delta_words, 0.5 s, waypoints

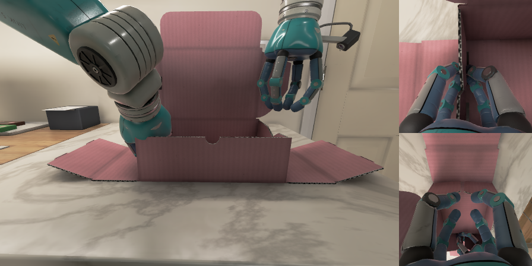R 150 27 305, -5 100 0, -72 -4 -69, 26, tips 0 -19 123, 20 0 123, 0 20 123, -20 0 123. L -92 126 334, -4 77 64, 75 -40 53, 1, tips 0 7 123, 9 0 124, 0 -8 123, -8 0 123. Base. Head 6 15. Camera 145, 0 26 97, 100 0 0

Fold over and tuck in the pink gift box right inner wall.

R right 40 away 5 tipnear 4 cw 17 tipleft 8 close 12t500506500i496500500m500495500r504500500 L left 1 down 6 near 2 tipaway 1 close 1t500490494i485500491m500515491r512502493 B500500500
